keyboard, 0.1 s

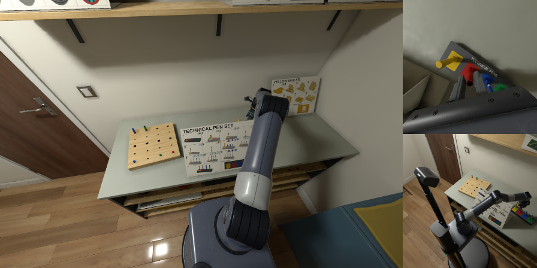R 327 656 684, -11 99 9, 59 -1 81, 23. Base. Head -9 49. Camera 1598, 0 76 65, 100 0 0

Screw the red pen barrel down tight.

> k1 q3 l2
